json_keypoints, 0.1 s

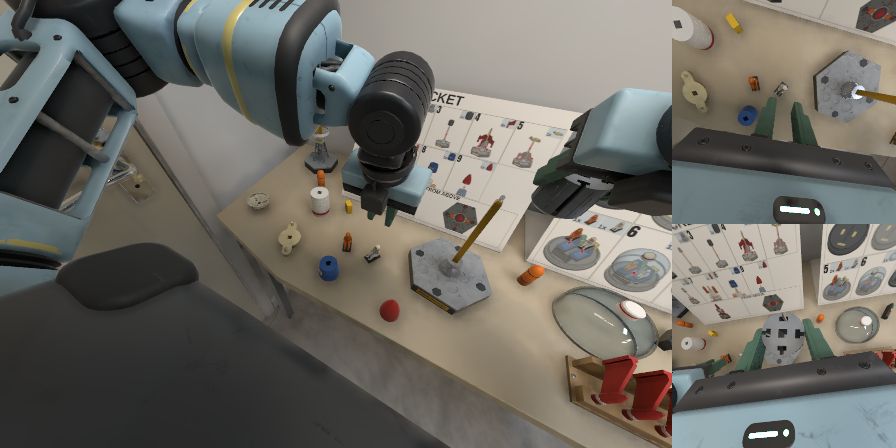R 507 -102 282, 64 4 -77, 7 -100 0, 51. L 474 102 151, 25 0 -97, 0 -100 0, 22. Base. Camera 197 37 443, 57 32 -75, 49 -87 0
{"right": {"points": [430.0, -106.7, 374.0, 504.8, -66.7, 282.0, 509.4, -137.3, 282.3]}, "left": {"points": [444.7, 102.1, 267.2, 474.5, 80.6, 151.0, 474.5, 122.7, 150.8]}, "base": [0.0, 0.0, 0.000]}

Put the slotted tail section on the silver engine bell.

{"right": {"points": [435.5, -80.2, 372.9, 510.1, -42.0, 280.9, 515.1, -107.8, 281.3]}, "left": {"points": [444.9, 102.8, 266.9, 474.7, 81.3, 150.8, 474.7, 123.4, 150.6]}, "base": [0.1, 0.0, 0.000]}
